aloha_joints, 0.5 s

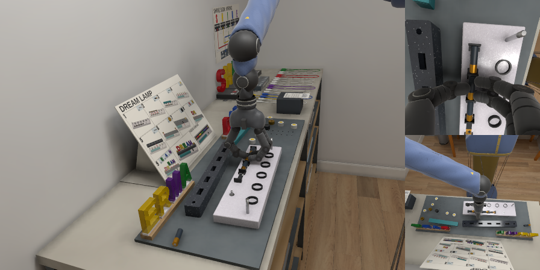R joints 104 25 -122 119 -62 -1 -1, 618 -69 903, 0 0 -100, -100 -3 0, 6, tips 0 -16 158, 15 12 159, -15 12 159. Torso joints 753. Base. Camera 372 836 1392, 37 -84 -39, -92 -37 -9
[1.818, 0.428, -2.125, 2.074, -1.078, -0.009, -0.020, 0.04, 0.000, -0.016, 0.158, 0.015, 0.012, 0.159, -0.015, 0.012, 0.159, 0.753, 0.000, 0.000, 0.000]

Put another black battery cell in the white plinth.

[1.816, 0.427, -2.126, 2.074, -1.077, -0.012, -0.021, 0.11, 0.000, -0.022, 0.158, 0.015, 0.019, 0.160, -0.015, 0.019, 0.159, 0.753, 0.000, 0.000, 0.000]
